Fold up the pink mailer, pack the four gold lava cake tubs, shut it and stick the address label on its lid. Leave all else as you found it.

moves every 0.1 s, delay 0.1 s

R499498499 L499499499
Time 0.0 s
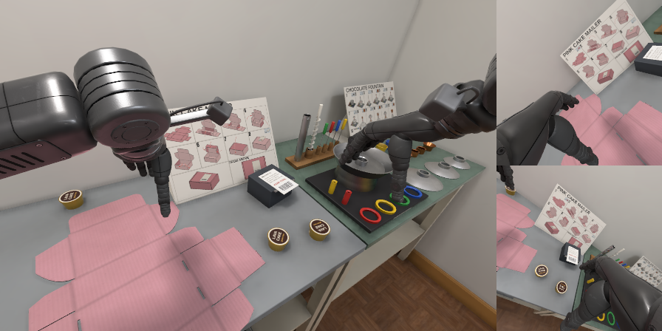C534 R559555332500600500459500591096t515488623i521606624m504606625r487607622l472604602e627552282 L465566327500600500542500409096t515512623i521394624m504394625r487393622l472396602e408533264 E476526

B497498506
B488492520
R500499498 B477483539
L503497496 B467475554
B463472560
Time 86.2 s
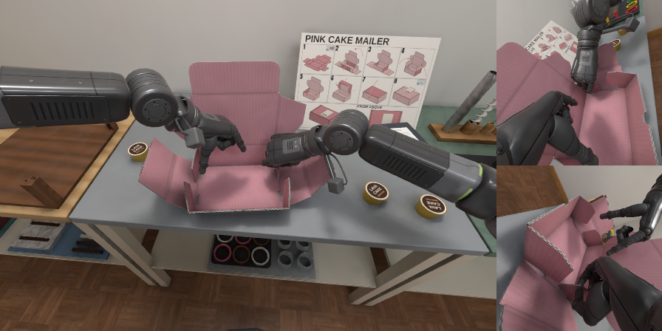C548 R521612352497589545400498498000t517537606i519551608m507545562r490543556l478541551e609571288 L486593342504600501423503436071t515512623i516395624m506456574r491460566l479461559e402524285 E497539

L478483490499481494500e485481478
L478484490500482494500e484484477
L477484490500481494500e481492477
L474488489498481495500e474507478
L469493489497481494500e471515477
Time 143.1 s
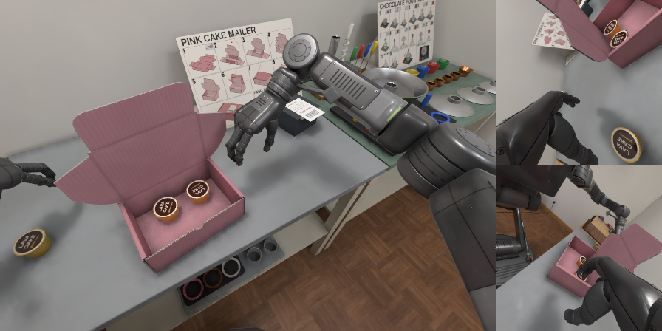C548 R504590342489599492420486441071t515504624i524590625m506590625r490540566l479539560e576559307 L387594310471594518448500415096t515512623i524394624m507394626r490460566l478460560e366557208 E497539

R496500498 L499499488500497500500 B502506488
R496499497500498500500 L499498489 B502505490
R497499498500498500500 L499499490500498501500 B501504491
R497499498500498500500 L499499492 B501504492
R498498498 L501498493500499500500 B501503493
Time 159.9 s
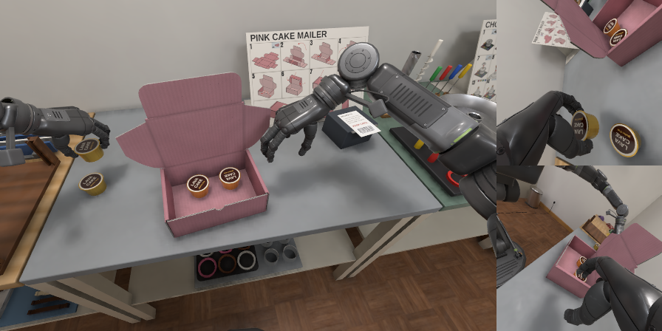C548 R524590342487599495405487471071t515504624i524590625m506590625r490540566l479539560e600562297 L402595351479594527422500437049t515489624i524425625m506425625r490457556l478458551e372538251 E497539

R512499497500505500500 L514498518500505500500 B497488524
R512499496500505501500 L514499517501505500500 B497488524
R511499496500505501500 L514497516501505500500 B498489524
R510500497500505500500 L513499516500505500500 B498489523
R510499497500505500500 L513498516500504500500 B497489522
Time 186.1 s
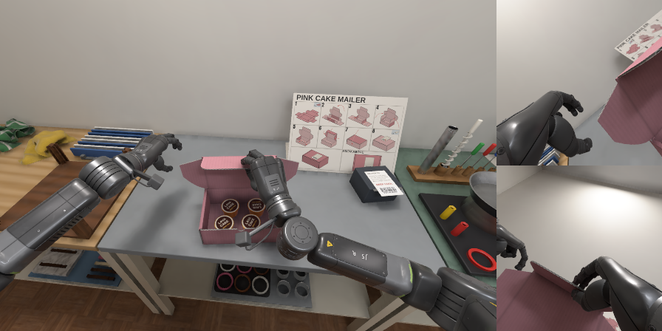C541 R500593357463540584487408538000t516539623i524553625m506553625r490543556l478542551e596607283 L443606379517581557476559423052t515487625i524420625m506420626r490460566l479461560e387592268 E497539

Rt499511496m500494497
hold
R501503501499500499500t499509497i498494498m500495498
R502507500500500497500t500503499i499498499m500498499
R502511498501501495500t500499500i500500499m499500500
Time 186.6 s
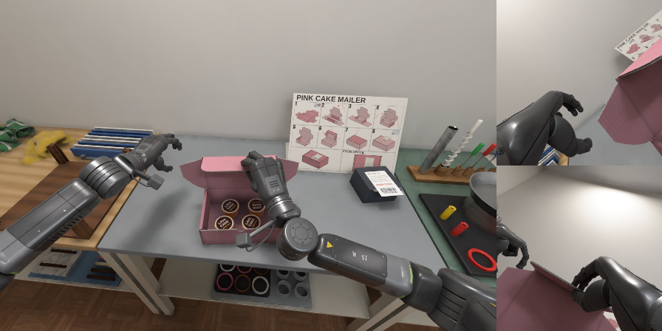C541 R500594357463540584487408538000t516538623i524553625m506553625r490543556l478542551e596607282 L443606379517581557476559423052t515487625i524420625m506420626r490460566l479461560e387592268 E497539

R503515497501501493500t500498500i500501500m499501500
R503515498500501492500t500498500i500501500m499501500
R503516499500502492500t500498500i500501500m500500499
R503516500501503493500t500495500i500504499m500503498r500500501l500500501
R503516501501503493500t499488500i500512499m500510498r500498504l501498503
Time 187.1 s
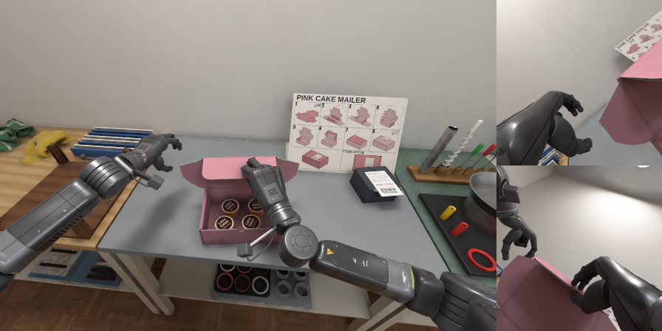C541 R501600356469541586477409535010t516534624i525559626m506560627r490543556l478542551e597608281 L443606379517581557476559423052t515487625i524420625m506420626r490460566l479461560e387592268 E497539

R503516502500503492500t499481499i500517498m500516497r500499504l501497504
R503515503500504493500t499480500i498523497m501521497r500498507l500499503
R502515504500505493500t500487500i498520497m501518497l500499502e495502503
R501514504501505494500t500496501i496514498m501512499r500500504l500500502
R500513505501505494500r500500502
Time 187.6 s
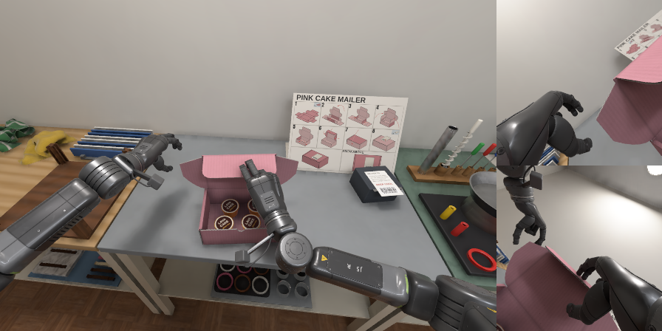C541 R502606356479542588469412535060t515512624i523588623m506587623r490540563l478540555e596609280 L443606379517581557476559423052t515487625i524420625m506420626r490460566l479461560e387592268 E497539

R500514505501506494500i499499501m500500501r500500502l500500502
R500513505500506494500i499495501m500495501
R501510504500504496500i499492502m500492501l500500502
Ri500490502m501490501r500500501
Ri501490502m501489501
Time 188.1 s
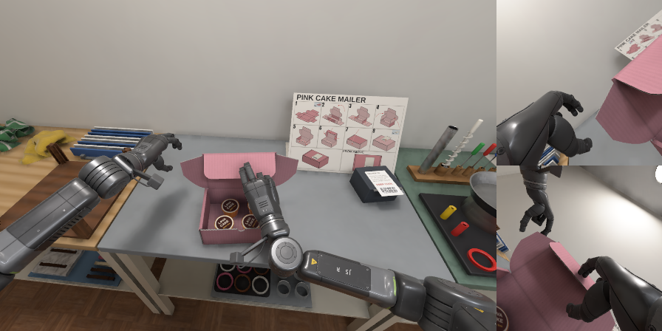C541 R502611358489541591464413535061t515513625i520589624m506590624r490540566l478539558e592611281 L443605379517581557476559423052t515487625i524420625m506420626r490460566l479461560e387592268 E497539

Ri501491501m500489501l501500501
Ri501492501m500491501
Ri502493500m500493500
R503496499497498503500i502495500m500494500 L505500499
R507488495493495508500i502497500 L514500497
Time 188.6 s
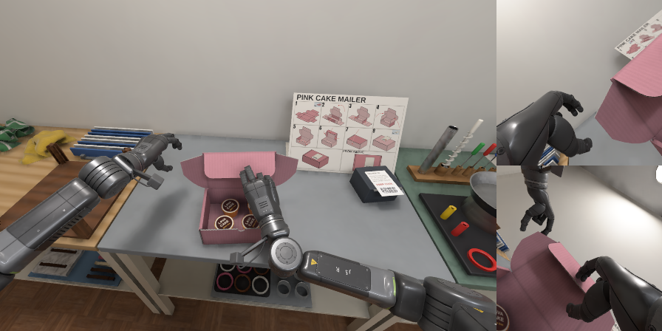C541 R502611358489541591464413535050t515514625i523579625m507579625r490540566l479539559e592611280 L443605379517581557476559423052t515487625i524420625m506420626r490460566l479461560e387592268 E497539

R511480492491492513500 L517500496499500499500
R515476492490492515500i501502500m499499500e524484497 L511499497
R518474496489495515500i500503500e524481499
R521474500488498514500m499501500e522480500
R527477505488499511500i499502500e524478499
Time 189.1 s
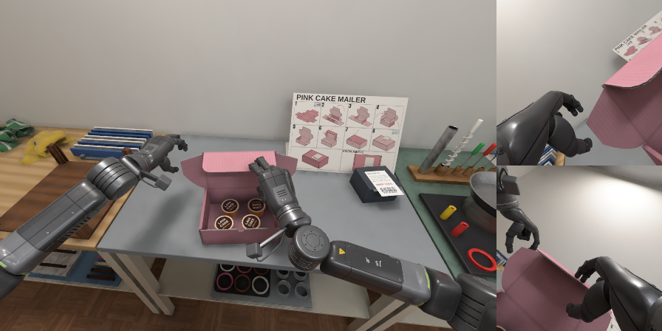C541 R508601355470551581479414546049t515514625i524579625m506577625r490540566l479539559e602605279 L447606378518581556477559422052t515487625i524420625m506420626r490460566l479461560e389594269 E497539

R534482511488500506500m500501500e528471499
R540488517488499499500i500501500m500501500e532463499
R545494521489498492500m500502500e533456497
R546502525490498489500e528457497
R542506529490498489500
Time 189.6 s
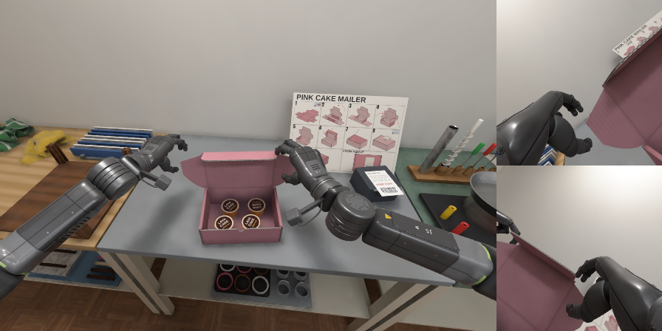C541 R526596362468566568479425562051t515514625i524580625m506579626r490540566l479539559e616589278 L447606378518581556476559422052t515487625i524420625m506420626r490460566l479461560e389594269 E497539

R535511533490499491500
R526515535491499494500
R517517534492500496500
R506515529493500497500
R500510520495500497500 L500499499
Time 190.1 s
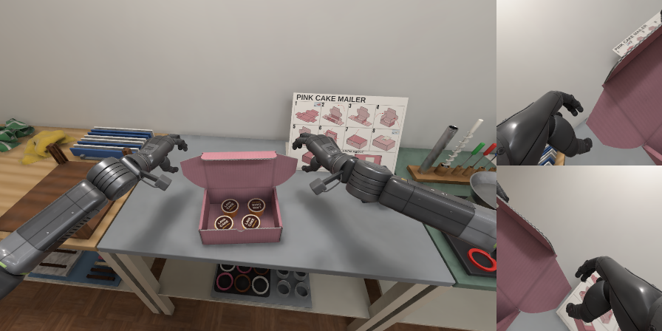C541 R540604379476579557470438573051t515514625i524580625m506580626r490540566l479539559e620577281 L447606378517581556476558422052t515487625i524420625m506420626r490460566l479461560e389594269 E497539

R499505508
R500501501
hold
hold
hold
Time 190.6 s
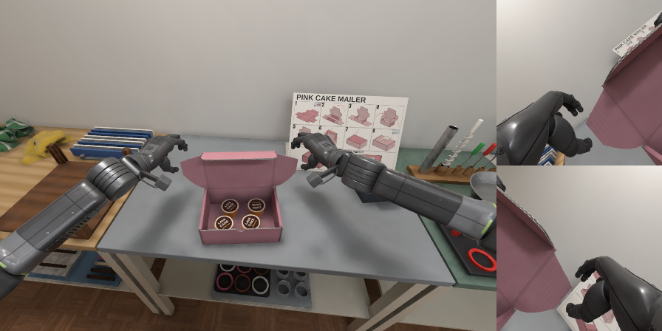C541 R540606383477581554468441574051t515514625i524580625m506580626r490540566l479539559e617575285 L447606378517581556476559422052t515487625i524420625m506420626r490460566l479461560e389594269 E497539

hold
R499499499
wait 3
R494499501 L505499501
R489499502 L510499503
R488499499 L511499500500501500500
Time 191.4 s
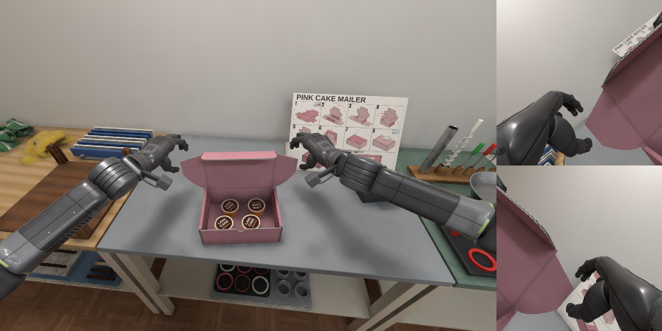C541 R538606383477581554468441574051t515514625i524580625m506580626r490540566l479539559e617576286 L449606379518581556476559422052t515487625i524420625m506420626r490460566l479461560e389594269 E497539

R492499495500499500500 L508499496
R495499490500498500500 L505499490500502500500
R496499487500496500500 L505500486500504500500
R496500484500495500500 L505501484500505500500
R495501483500494501500 L506501484500506500500t503499500
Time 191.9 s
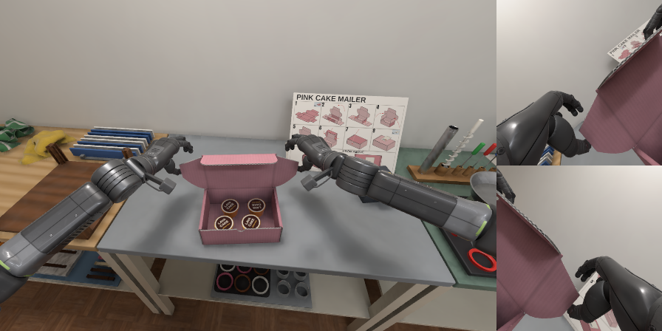C541 R535606379476581553465441573052t513513624i524580625m506580626r490540566l479539559e616576286 L452606375519581555473558423052t512487625i524420625m506420626r490460566l479461560e389595269 E497539

R494502482500493501500t504500500e507495494 L508501484500507500500t504499500
R492502482500492501500 L509501483500509499500t506499500
R490501483500491500500t506501500 L511501484500509499500t507499500
R488500484500491500500t507502500 L513500485500509499500t508498500e492489498
R486499486499492501500t508503500 L515499487500508499500t508497500e495491501
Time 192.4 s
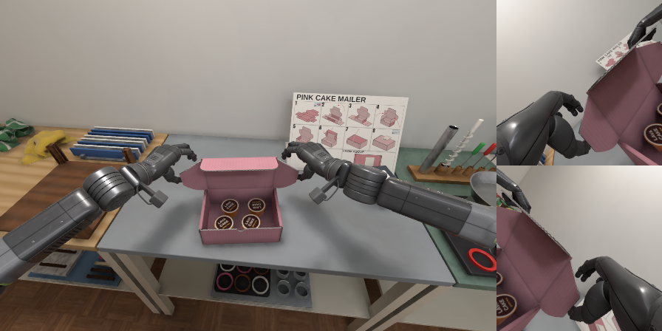C541 R532607371469581550456441568054t511511624i524580625m506580626r490540566l479539559e620574283 L456607368526581552463558428053t512488624i524420625m506420626r490460566l479461560e385591265 E497539

R485499490499493501500t508503500 L515498491500506499500t507497500e498494503
R484497497500495501500t506503500 L515497498500504500500
R483495503500497500500 L516495505500503500500
R481495508 L518494510t503498500
R480494511t502502500 L519494512t502498500
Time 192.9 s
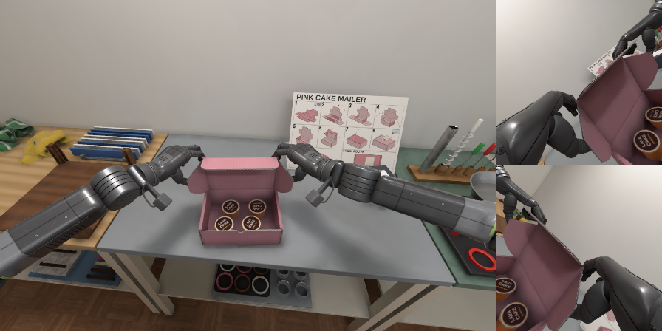C541 R525606369464581546450442564052t517513624i524580625m506580626r490540566l479539559e618572285 L464606367531581549457558431052t518487624i524420625m506420626r490460566l479461560e385588268 E497539

R477495509 L522495510t501498500
R477496505t502502501 L522496507
R484497501 L515497503
L507498500
Rt501501500
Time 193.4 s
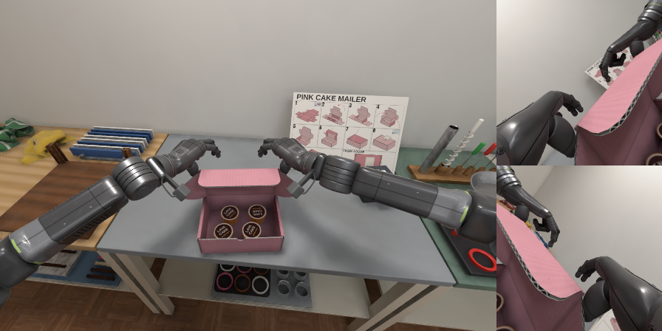C541 R516605372464581546450442564050t518515625i524580625m506580626r490540566l479539559e611573292 L472605371531581549456558431050t517485624i524420625m506420626r490460566l479461560e392591275 E497539

R500499499t499500500 Lt500500501
Lt499501500
R504496503t498499500 L496496503501500500500
R510490510t498498499 L489490509t498501500
R519485515501501500500 L479485513501499500500
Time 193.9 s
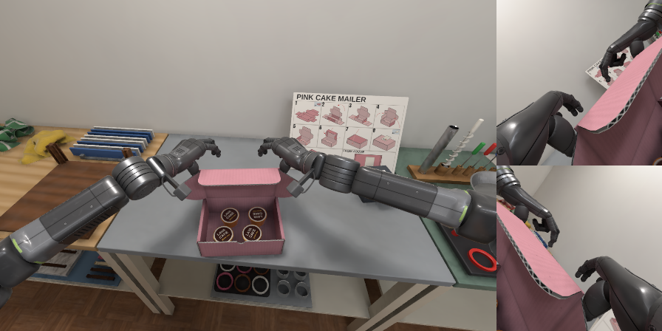C541 R516604374464581546450442564050t517515625i524580625m506580626r490540566l479539559e611573292 L472604372531581550457559432051t517486624i524420625m506420626r490460566l479461560e392591275 E497539

R526483515 L473484513t498501500
R534484511500503500500 L465485510500498500500
R543484509500504500500 L456484506501496500500
R550485506500505500500 L449484503501495500500
R554485505500505500500e520474480 L446484501500495500500
